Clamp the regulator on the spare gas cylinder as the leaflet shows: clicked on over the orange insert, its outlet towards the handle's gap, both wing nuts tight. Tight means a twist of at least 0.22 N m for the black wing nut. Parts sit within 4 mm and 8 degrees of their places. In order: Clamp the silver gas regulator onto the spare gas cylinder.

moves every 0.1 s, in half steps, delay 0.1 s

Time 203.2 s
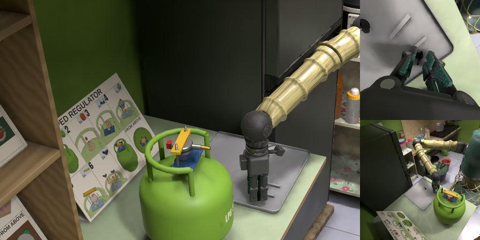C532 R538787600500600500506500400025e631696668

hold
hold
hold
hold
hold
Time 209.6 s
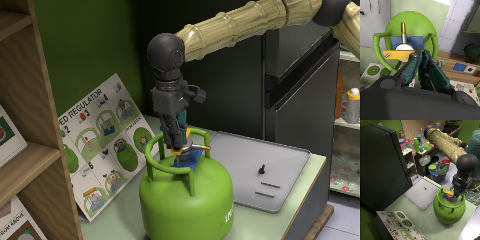C532 R483706555500600500446500416004e587652617

hold
R500502498500546500500
R500504500500592500500
R500504498500608500500
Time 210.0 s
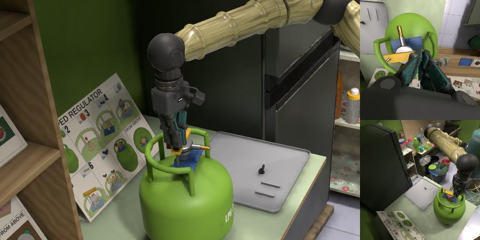C532 R483706555500600500421500439004e588648615

R500504500500608500500e518458469
R500504500500610500500
R500504500500610500500
R500504500500610500500e517458459
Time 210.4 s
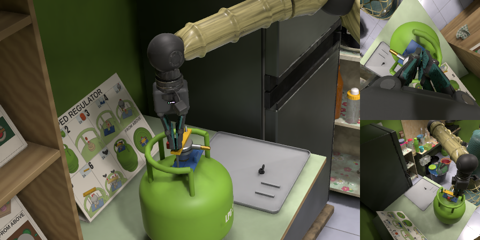C532 R483706555500600500400500508004e591641610

R500504500500612500500
R500506498500614500500
R498506500500612500500e514456445
R498504500500614500500
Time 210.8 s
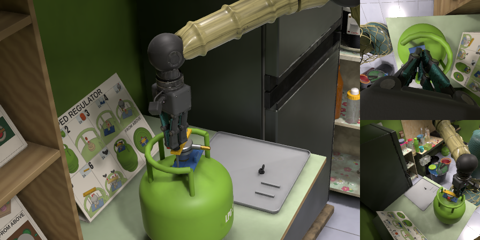C532 R484706554500600500440500580004e594632600

R498506500502614500500
R498504500502614500500e513464429
R498504502502614500500
R500504502502608500500e509470423
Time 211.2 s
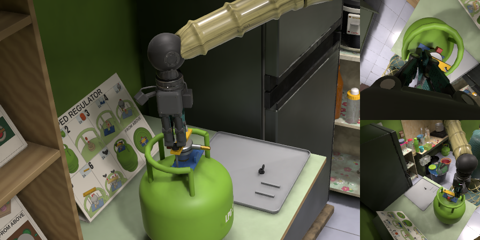C532 R483706554500600499534501594004e598621582

R500504502502604500500
R500504502502600498500e501486452
R500502502502598498500e499496480
R500502502500588498539e498500496
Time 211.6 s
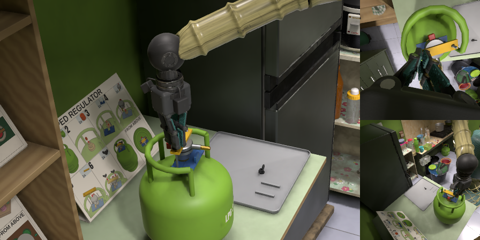C532 R483706554500600500585500552004e599618572

R500502502500554500500
R500502502
hold
hold
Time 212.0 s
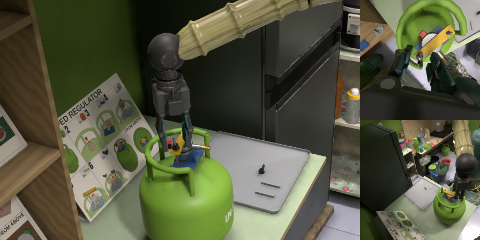C532 R483706555500600500598500521045e599617571

hold
R500500500500488500500
R500500498500446500500
R500500500500404500500
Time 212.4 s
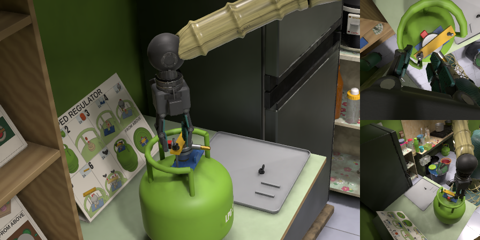C532 R483706554500600500592500539045e599619575

R500500502500386498500
R500500500500384498500e487536577
R500500498498384500500
R500500498498384500500e487540567
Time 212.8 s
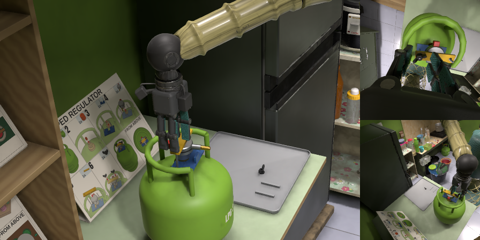C532 R483706554500600500528500596045e596627592

R500502502498384500500
R500502498500384500500
R500500498500386500500e483542547
R500500498500388498500
